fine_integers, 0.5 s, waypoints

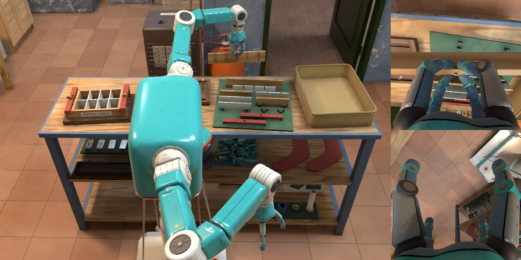R 298 -402 212, 0 0 -100, 0 100 0, 126, tips 0 -73 123, 72 0 123, 0 72 123, -72 0 123. L 331 700 188, -1 0 -100, 70 71 0, 14, tips 0 12 122, 13 0 122, 0 -15 122, -15 0 122. Base. Camera 130 -1126 1240, -1 76 -65, 100 -1 -4
29787,-40191,21218,-16,-31391,20,12610,0,-7258,12321,7243,0,12326,0,7239,12327,-7241,0,12326,33141,69956,18826,-11931,-28960,13,1354,0,1234,12177,1315,0,12211,0,-1460,12242,-1457,0,12217,0,0,0

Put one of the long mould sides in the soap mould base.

29850,-40179,21206,-15,-31411,13,12610,0,-7253,12323,7235,0,12329,0,7235,12329,-7235,0,12329,33172,69984,18834,-11940,-28963,6,0,0,-968,10675,-1885,-100,9710,100,1939,9543,1842,-100,9617,-12870,269,-224
